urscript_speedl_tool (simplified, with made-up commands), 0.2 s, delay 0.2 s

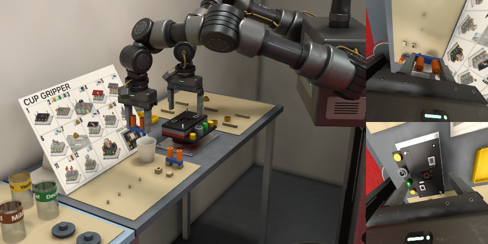R 7 610 1603, 0 100 0, -86 0 51, 102. L -134 578 1369, 0 100 0, -85 0 52, 55. Base. Camera 728, 0 38 92, 100 0 0

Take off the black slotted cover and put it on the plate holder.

right: speedl(in_tool([0.002, 0.003, 0.022, 0.00, 0.00, 0.00]), a=5)
right: rq_move(19)
left: speedl(in_tool([0.000, 0.000, 0.000, 0.00, 0.00, 0.00]), a=5)
left: rq_move(142)
set_base([0.000, 0.000, 0.00])
